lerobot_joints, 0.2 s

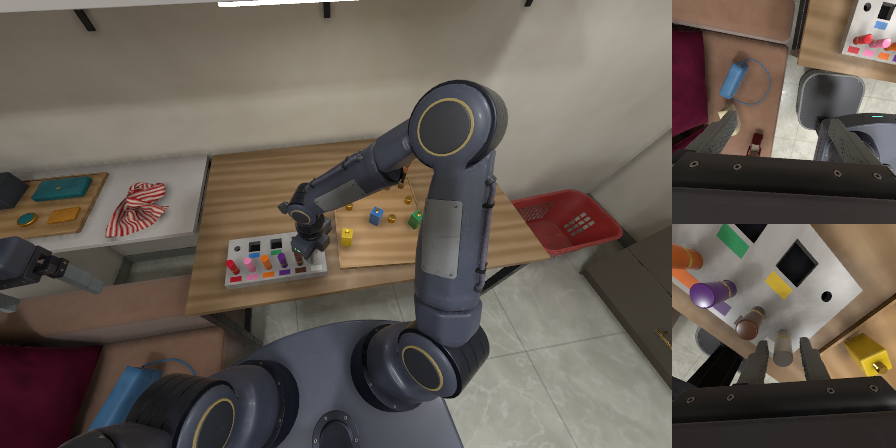R joints -20 40 11 113 -36 44 16, 375 -36 74, -1 0 -100, 68 -73 0, 37. L joints -20 -18 -27 103 -28 91 -7, 271 385 322, 0 0 -100, 0 -100 0, 110. Torso joints 482. Camera 41 -16 704, 55 -14 -83, -24 -97 0
{"right_j1.pos": -19.6, "right_j2.pos": 39.7, "right_j3.pos": 11.0, "right_j4.pos": 113.4, "right_j5.pos": -36.3, "right_j6.pos": 44.1, "right_j7.pos": 15.9, "right_grip.pos": 34, "left_j1.pos": -19.9, "left_j2.pos": -18.2, "left_j3.pos": -27.0, "left_j4.pos": 103.4, "left_j5.pos": -28.2, "left_j6.pos": 90.6, "left_j7.pos": -7.1, "left_grip.pos": 100, "t1.pos": 482.1}

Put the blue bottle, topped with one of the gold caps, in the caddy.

{"right_j1.pos": -19.6, "right_j2.pos": 39.3, "right_j3.pos": 11.1, "right_j4.pos": 113.4, "right_j5.pos": -36.1, "right_j6.pos": 44.4, "right_j7.pos": 15.7, "right_grip.pos": 34, "left_j1.pos": -19.9, "left_j2.pos": -18.3, "left_j3.pos": -27.0, "left_j4.pos": 103.4, "left_j5.pos": -28.2, "left_j6.pos": 90.6, "left_j7.pos": -7.1, "left_grip.pos": 100, "t1.pos": 482.1}
